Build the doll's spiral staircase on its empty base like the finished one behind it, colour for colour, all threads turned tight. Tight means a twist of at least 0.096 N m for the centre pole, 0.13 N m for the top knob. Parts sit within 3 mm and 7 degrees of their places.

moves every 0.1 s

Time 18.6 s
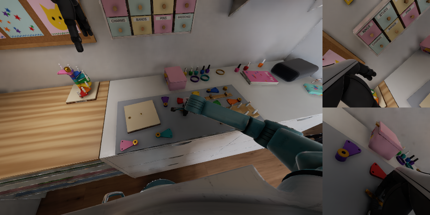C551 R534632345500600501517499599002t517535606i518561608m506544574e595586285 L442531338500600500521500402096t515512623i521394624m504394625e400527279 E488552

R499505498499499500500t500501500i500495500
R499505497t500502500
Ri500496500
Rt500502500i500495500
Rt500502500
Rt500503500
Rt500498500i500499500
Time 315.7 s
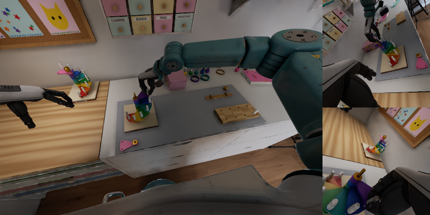C551 R483590344496600500416496554006t515535624i524556626m506556625e576532315 L407575300500600500432500426096t515512623i521394624m504394625e365540218 E488552

R500497500t500498500i500502500m500503500
R500494500t500497500i500503500m500503500
R500488499t500494500i500507500m500507500
R499483497t500489500i500512499m500512500
R496479488501498500500t500492500
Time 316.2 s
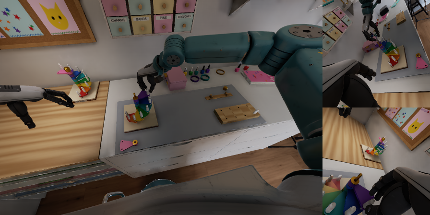C551 R483586343496600500416496554020t515529624i524563626m506563625e576530314 L407575300500600500432500426096t515512623i521394624m504394625e365540218 E488552

R493480476500496500500
R489488462500493499500
R485497453500489499500e491492501
R483508449500486498500
R483517450500484498500
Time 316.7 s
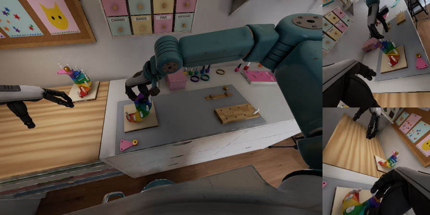C551 R477581323497600500408497540031t515524624i524570625m506570625e573526315 L407575300500600500432500426096t515512623i521394624m504394625e365540218 E488552

R485526452500482499500
R486532456500482499500
R488538462500483499500
R490541468500485499500e481522502
R492542475500488499500e484522501
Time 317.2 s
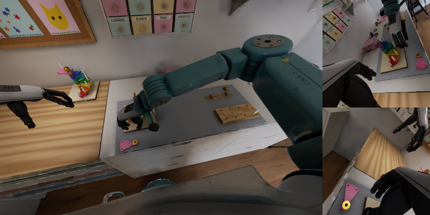C551 R470601300500600501400500508031t515524624i524570625m506570625e563536317 L407575300500600500432500426096t515512623i521394624m504394625e365540218 E488552

R494539482500490499500
R497535489500494500500
R498529494500497500500
R499523497
R499517498
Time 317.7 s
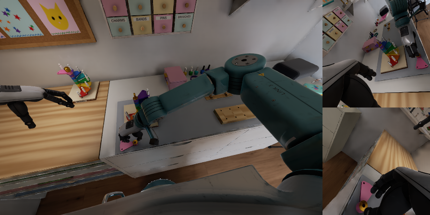C551 R468618295501600500400501500031t515524624i524570625m506570625e558547316 L407575300500600500432500426096t515512623i521394624m504394625e365540218 E488552

R500510500
R500505500
hold
hold
hold
R501504500
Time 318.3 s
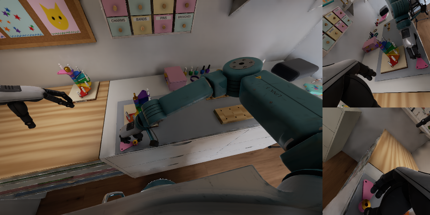C551 R468620295500600500400500500031t515524624i524570625m506570625e558549316 L407575300500600500432500426096t515512623i521394624m504394625e365540218 E488552

R502508500
R501512500
R501514500
R500512500500499500500
R500508500
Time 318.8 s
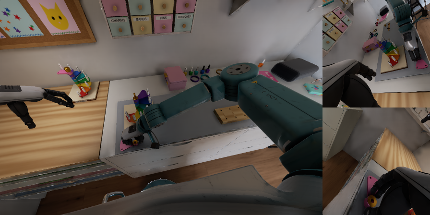C551 R468626295500600500400500499031t515524624i524570625m506570625e558553315 L407575300500600500432500426096t515512623i521394624m504394625e365540218 E488552

hold
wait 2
Rt500505500i500496500m500495500
hold
hold
Rt500504500i500496500m500495500
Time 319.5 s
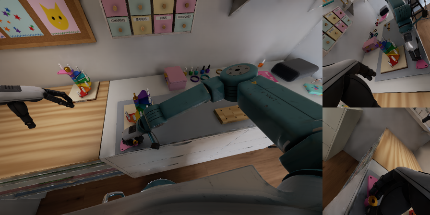C551 R468626295500600500400500499023t515528624i524567625m506565625e558554315 L407575300500600500432500426096t515512623i521394624m504394625e365540218 E488552

hold
Rt500498500i500496500m500495500
Rt500498500i500496500m501500500
Ri500496500m500501500
Ri500496500
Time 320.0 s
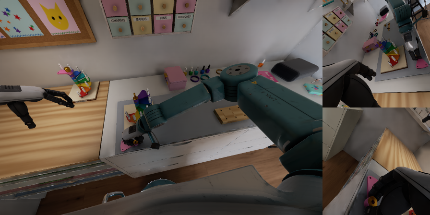C551 R468626295500600500400500499021t515526624i524562625m507562625e558554315 L407575300500600500432500426096t515512623i521394624m504394625e365540218 E488552

Ri500495500
Ri500495500
Ri500495500
Rt500502500i500499500m500499500
Rt501507499i499498499m500497499
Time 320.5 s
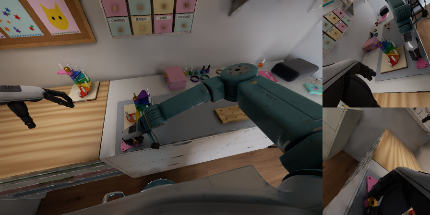C551 R468626295500600500400500499019t515526625i524557626m506563625e558554315 L407575300500600500432500426096t515512623i521394624m504394625e365540218 E488552

Rt501511497i499497498m500496498
Rm500496498
Rt501510498i499495499m500496499
Ri499495499
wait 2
Rt500507499i499497499m500497499
R500500500t500502500i500499500m500499500
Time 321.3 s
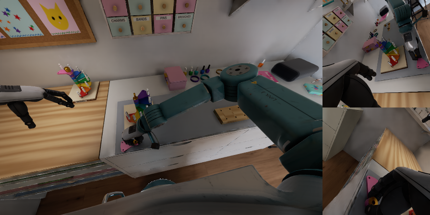C551 R468626295500600500400500499015t515529624i524557625m506561625e558554315 L407575300500600500432500426096t515512623i521394624m504394625e365540218 E488552

Rt500499500i500501500m500501500
Rt500499500i500501500m500501500
R500499500t500498500i500502500m500502500
R500497500t500498500i500503500m500503500
R500491500t500495500i500508500m500506500
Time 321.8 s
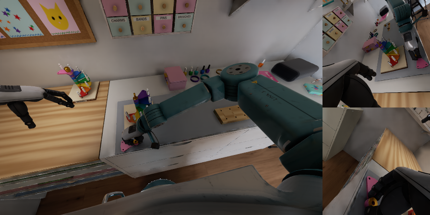C551 R468625295501600500400501499021t515526625i524559626m506564625e558553315 L407575300500600500432500426096t515512623i521394624m504394625e365540218 E488552

R500486500i500511500m500506500e501488503
R500483500t500498500e500486503
R499484500t500501500e500488502
Rm500501500e500494501
R499500500
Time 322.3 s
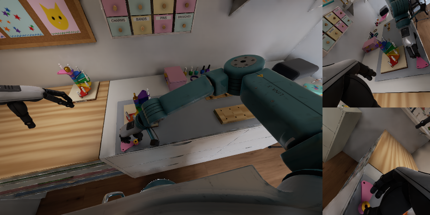C551 R468618295501600501400501499031t515524625i524570626m507570625e558548316 L407575300500600500432500426096t515512623i521394624m504394625e365540218 E488552

R500505500
R500504500
hold
hold
hold
R501504501500497500500
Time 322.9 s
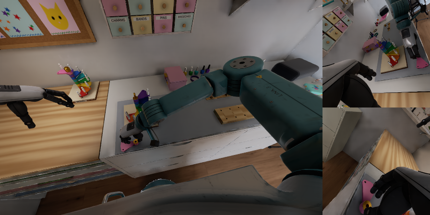C551 R468620295501600500400501499031t515524625i524570626m507570625e558549316 L407575300500600500432500426096t515512623i521394624m504394625e365540218 E488552

R502507502500494500500
R502511502500494500500
R501513502500495500500
R501512501
R501508500500499500500
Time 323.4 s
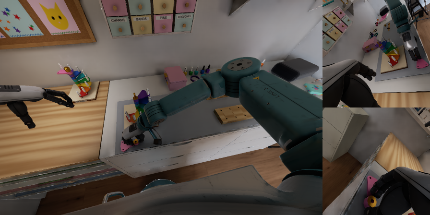C551 R469625296501600500400501490031t515524625i524570626m507570625e558550316 L407575300500600500432500426096t515512623i521394624m504394625e365540218 E488552

hold
R500501500
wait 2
Rt500507500i500495500m500495500
hold
Ri500494500m500495500
Rt500505500i500494500m500495500
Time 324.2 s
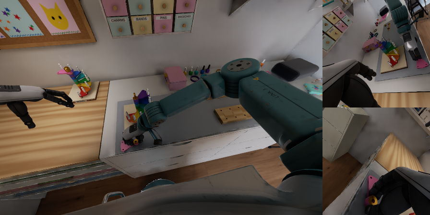C551 R469626296500600500400500490021t515529625i524566626m507565625e558550316 L407575300500600500432500426096t515512623i521394624m504394625e365540218 E488552

Rt500500499i500494500m500495500
Ri500493500m500495500
Ri500493499m500500499
Ri499493499
Rt501506499i499498499m500497499
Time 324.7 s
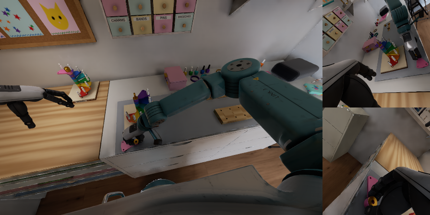C551 R469626296500600500400500490018t515527624i525558626m507562625e558550316 L407575300500600500432500426096t515512623i521394624m504394625e365540218 E488552

Rt501510498i499497499m500494499
Rt501512497i499497498
hold
Ri499496499m499495498
Rt500509498i499497499
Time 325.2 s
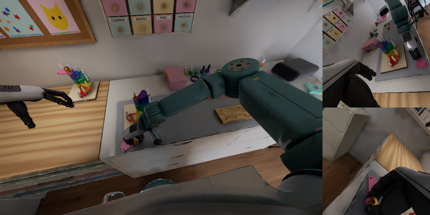C551 R469626296500600501400500490015t515529624i524558625m507561626e558550316 L407575300500600500432500426096t515512623i521394624m504394625e365540218 E488552

Ri499496499
Rt500510498
Rt500507498i500498499m500496498
R500498500t500509498i500497499m500495498
R500494500
R499482502500505500500t500507498i499498499m500496498
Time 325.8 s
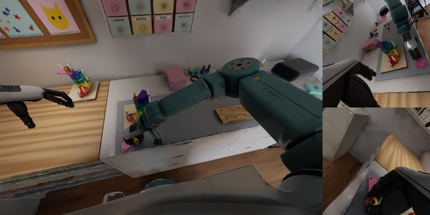C551 R469625296501600500400501490015t515529624i524558625m506561625e558550316 L407575300500600500432500426096t515512623i521394624m504394625e365540218 E488552

R499468503500511500500m500495498e507487502
R500459504500519500500e508485502
R501455506500528500500t500508498e504488501
R501456508500533500500t500509498i500497500m500494498e499488501
R500459509500536500500t500510498e490488501
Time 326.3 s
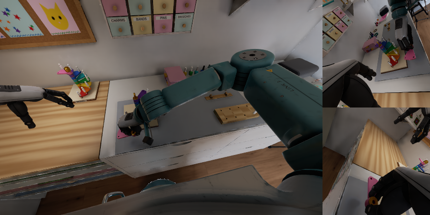C551 R469607298501600500403501523016t515529624i524558625m506561625e560543316 L407575300500600500432500426096t515512623i521394624m504394625e365540218 E488552

R500463510500536500500e484485501
R500466511500536500500i499496499m499493497e479484500
R501468512500536500500e477483499
R501469514500537499500e475482498
R501470517500537499500e475482497
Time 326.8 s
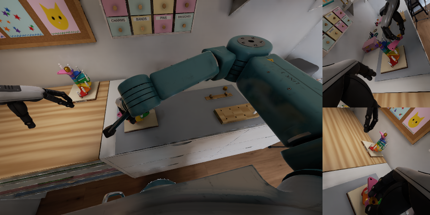C551 R470588304500600500438500578015t515530624i524558626m506561625e550535316 L407575300500600500432500426096t515512623i521394624m504394625e365540218 E488552

R501471520501537499500e476481496
R502474524500538499500e477470493
R502475529500538499500e480454489
R502479533501536500500e483459487
R503485535501532500500e484474489
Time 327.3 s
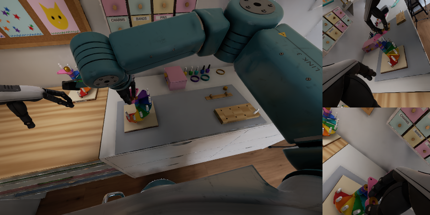C551 R470573317501600499503501600015t515530624i524558626m506561625e539518312 L407575300500600500432500426096t515512623i521394624m504394625e365540218 E488552

R503494535500526500500e487486492
R503503531500519500500e491497496
R501510523500511500500e492508500
R501514515501505500500t500508498i500498499e496513503
R501514509501502500500t500506498m500494497e499513503
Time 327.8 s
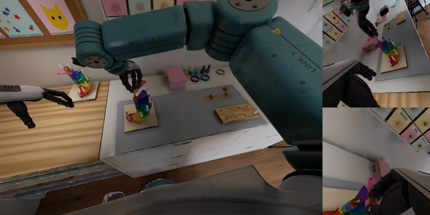C551 R472574333501600499539501592015t515530624i524558626m506561625e534517310 L407575300500600500432500426096t515512623i521394624m504394625e365540218 E488552

R500512504e499509502
R500507501m500495498
R500503499t500508498i499499499
hold
R500500500
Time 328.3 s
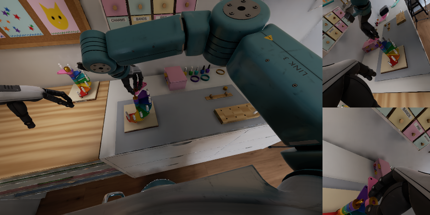C551 R472577334501600499540501592016t515529624i524558625m506561625e534520311 L407575300500600500432500426096t515512623i521394624m504394625e365540218 E488552

hold
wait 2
R498500500501500500500
R497500501e496505500
R494501503503500499500e495510500
R493502503504500499500e491510499
